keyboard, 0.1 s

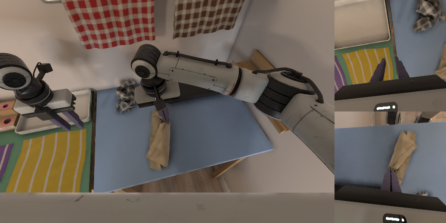R -5 476 293, 16 99 2, -98 16 -10, 2. L -338 472 258, -1 100 4, 98 0 22, 34. Base. Head 0 56. Camera 574, 0 83 56, 100 0 0

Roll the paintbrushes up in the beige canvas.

R> d6 i1 x2
